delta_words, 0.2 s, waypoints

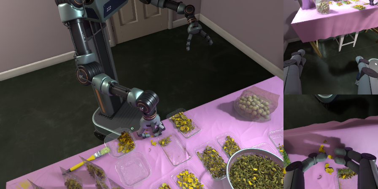R -41 874 593, 0 100 0, 95 0 32, 16, tips 0 -17 129, 12 16 130, -12 15 130. L 288 820 1219, 18 60 -78, -98 13 -13, 126, tips 0 75 145, 12 -74 147, -12 -74 147. Camera 1613, -7 71 70, 100 10 0

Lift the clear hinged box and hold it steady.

R down 1 tipaway 0 close 7t500503500i500495500m500495500 L right 0 tipaway 0
